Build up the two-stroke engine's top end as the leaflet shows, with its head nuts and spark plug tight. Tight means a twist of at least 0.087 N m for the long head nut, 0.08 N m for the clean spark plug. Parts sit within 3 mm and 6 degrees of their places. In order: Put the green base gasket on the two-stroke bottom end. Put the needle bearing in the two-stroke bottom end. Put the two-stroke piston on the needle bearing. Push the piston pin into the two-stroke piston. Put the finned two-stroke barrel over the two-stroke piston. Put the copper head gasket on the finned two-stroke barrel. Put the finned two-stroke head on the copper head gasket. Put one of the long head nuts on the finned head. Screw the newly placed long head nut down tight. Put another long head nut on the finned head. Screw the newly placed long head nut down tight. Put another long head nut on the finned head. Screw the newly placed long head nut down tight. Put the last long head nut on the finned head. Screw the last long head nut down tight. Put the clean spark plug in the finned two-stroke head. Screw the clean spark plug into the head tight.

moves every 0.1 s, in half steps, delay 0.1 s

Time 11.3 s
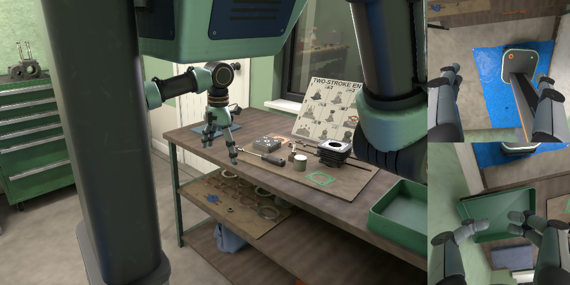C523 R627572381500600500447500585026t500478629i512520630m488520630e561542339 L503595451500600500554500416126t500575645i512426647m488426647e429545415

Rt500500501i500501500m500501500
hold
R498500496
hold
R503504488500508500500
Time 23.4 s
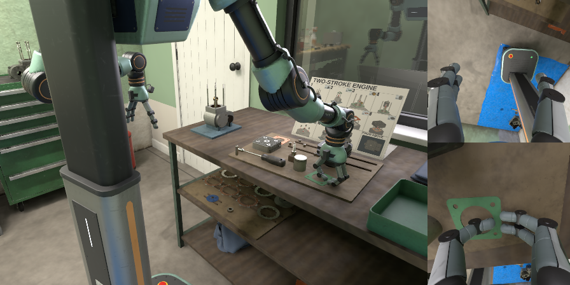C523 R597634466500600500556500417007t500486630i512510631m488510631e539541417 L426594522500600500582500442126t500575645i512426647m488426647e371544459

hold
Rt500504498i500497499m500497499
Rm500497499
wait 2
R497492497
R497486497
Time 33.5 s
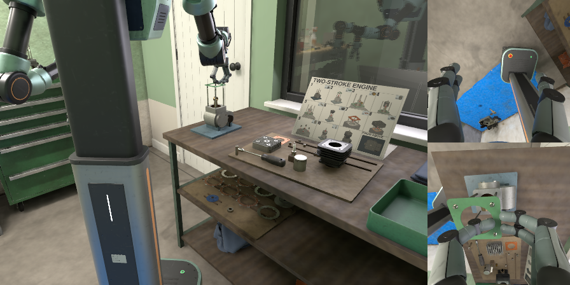C523 R507576612497600499573503568007t500485630i512509631m488509631e498529528 L366593534500600500600500492126t500575645i512426647m488426647e349543449

R500462521
R500462521
R500462521
R498462523520500499500
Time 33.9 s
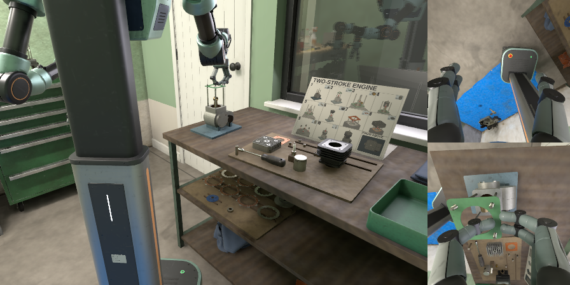C523 R507579612497600498573503568007t500485630i512509631m488509631e498529528 L366593534500600500600500492126t500575645i512426647m488426647e349543450

R500460524
R500460524
R500460524
R500460524520498496500
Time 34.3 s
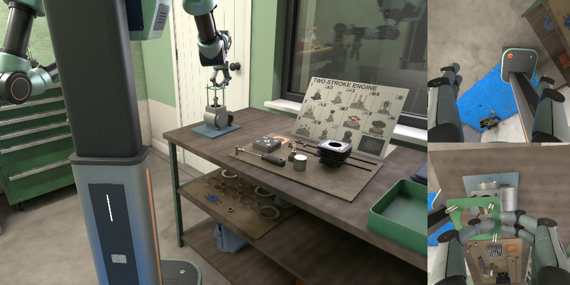C523 R507581612497600499573503568007t500486630i512509631m488510631e498530527 L366593534500600500600500492126t500575645i512426647m488426647e349543450

R501460526
R500458527
R501458528
R501458528
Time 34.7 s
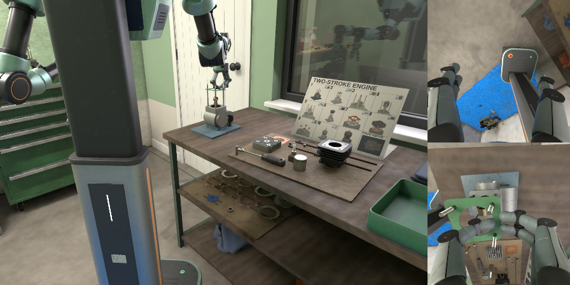C523 R507583612497600499573503569007t500485630i512509631m488509631e497530527 L366593534500600500600500492126t500575645i512426647m488426647e349543450

R501446526 L497500497
R501440528
L497502497
hold
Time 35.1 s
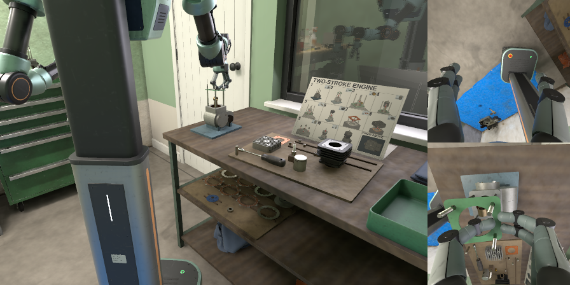C523 R507584612497600499573503569005t500486630i512506630m488510631e497530527 L366592534500600500600500492126t500575645i512426647m488426647e349543450

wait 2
Rt500503499
R501444528t500501500m500499500
Rt500499500i500501500m500501500
R501446528t500498500i500502500m500502500
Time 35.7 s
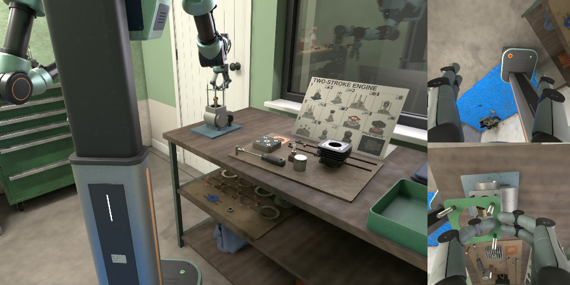C523 R507584612497600499573502569006t500485630i512506630m488509631e497530527 L367592534500600500600500492126t500575645i512426647m488426647e350543450

Rt500497499i500504500m500504500
Rt500496500i500509501m500507500
Rt500498500
hold
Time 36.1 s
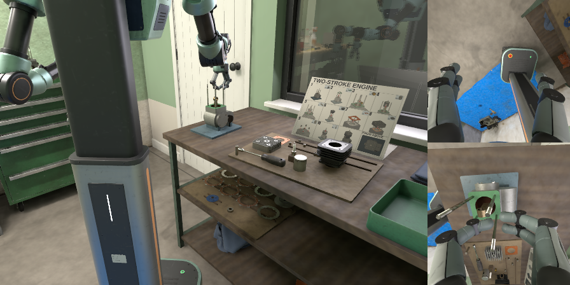C523 R507584613498600499573502569014t500482630i512512630m488514631e497530527 L367592534500600500600500492126t500575645i512426647m488426647e350543450

Rm500501500
hold
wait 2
R500440524
R500436524
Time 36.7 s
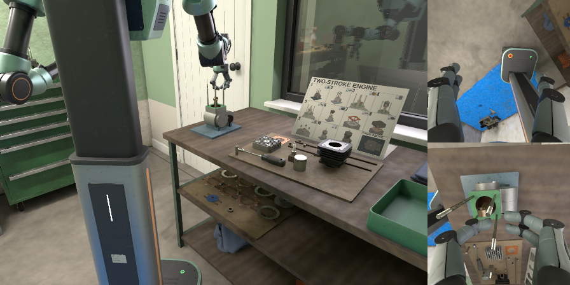C523 R507583612498600499573502569018t500482630i512516631m488517631e497530527 L367592534500600500600500492126t500575645i512426647m488426647e349543450

hold
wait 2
Ri500501500
Rt500494506i500507506m500507506
Rt500478515i500524515m500524515
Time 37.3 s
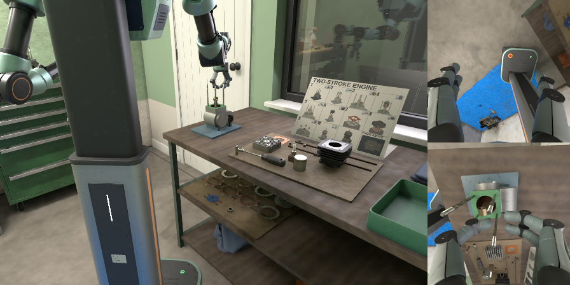C523 R507582613498600499573502569018t500482630i512517631m488517631e497530527 L367592534500600500600500492126t500575645i512426647m488426647e349543450

Rt500459517i500544517m500544516
Rt500454510i500549509m500548509
Rt500466501m500534501
Rt500481497i500517497
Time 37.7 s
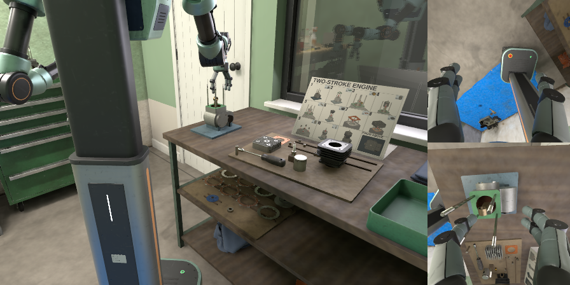C523 R507582613498600499573502569110t500437648i512564649m488564649e497530527 L367592534500600500600500492126t500575645i512426647m488426647e349543450

Rm500506498
Rm500502499
R500442524
R501420520517502498500
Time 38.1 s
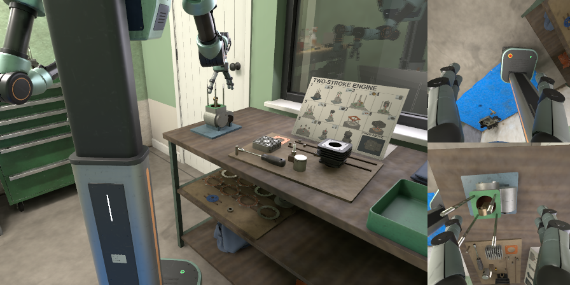C523 R507582613498600499573502569126t500425645i512574646m488574647e497530527 L367592534500600500600500492126t500575645i512426647m488426647e349543450

R509396513516506497500t500505500i500495500m500496500
R538388498514520498500t500513500i500488500m500488500
R569396482511536498500i500488500m500488500
R597436463510550499500t500510500i500489500m500489500
